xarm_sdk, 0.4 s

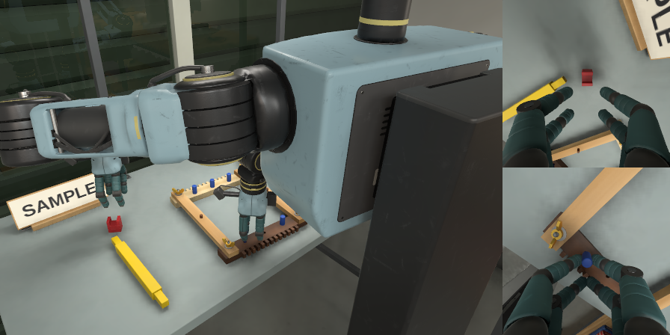R 298 51 47, 1 -1 -100, 81 -59 1, 9, tips 19 -12 131, 19 14 131, -19 7 130, -19 -6 131. L 530 318 109, 0 0 -100, 93 -36 1, 36, tips 19 26 131, 19 -26 131, -19 -26 131, -19 26 131. Base. Camera -305 405 641, 75 -43 -50, -50 -87 1
right.set_servo_cartesian([298.4, 51.5, 46.9, 179.2, -0.2, 54.2])
right.set_gripper_position(69)
right.move_thumb(18.7, -11.8, 130.9)
right.move_index(18.6, 13.5, 131.4)
right.move_middle(-18.6, 6.6, 130.3)
right.move_ring(-18.6, -5.5, 130.7)
left.set_servo_cartesian([529.5, 317.9, 108.8, 179.7, 0.2, 69.1])
left.set_gripper_position(277)
left.move_thumb(18.9, 26.5, 130.6)
left.move_index(18.6, -26.2, 130.8)
left.move_middle(-18.6, -26.2, 131.1)
left.move_ring(-18.6, 26.3, 130.7)
base.move(0.0, 0.0, 0.0)

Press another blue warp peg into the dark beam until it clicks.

right.set_servo_cartesian([297.6, 51.2, 43.7, 179.2, -0.3, 54.2])
right.set_gripper_position(0)
right.move_thumb(18.7, -6.3, 128.7)
right.move_index(18.6, 2.6, 127.4)
right.move_middle(-18.6, 0.4, 127.3)
right.move_ring(-18.6, 0.8, 127.6)
left.set_servo_cartesian([529.5, 317.7, 108.9, 179.7, 0.2, 69.1])
left.move_index(18.6, -26.0, 130.8)
left.move_middle(-18.6, -25.9, 131.1)
left.move_ring(-18.6, 26.4, 130.6)
base.move(0.1, 0.1, 0.0)
